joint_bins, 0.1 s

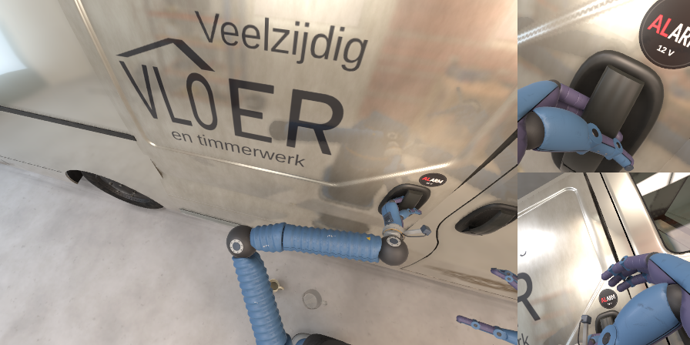R joints 127 38 -24 132 -120 92 -64, 426 -105 1378, 48 87 -14, 79 -36 49, 116, tips 15 -27 139, 23 111 142, 6 111 142, -11 112 137. L joints 143 35 -80 115 59 -81 148, 726 -34 1193, 58 -70 -42, -77 -64 2, 11, tips 17 -16 146, 22 -45 140, 6 -41 140, -10 -54 137. Torso joints 91. Camera 221 347 2085, 48 18 -86, 28 -96 -4

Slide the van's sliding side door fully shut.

128 128 128 128 128 128 128 255 128 128 128 128 128 128 128 128 128 128 128 128 128 128 128 128 128 128 128 0 128 130 128 128 127 128 128 128 128 128 127 127 128
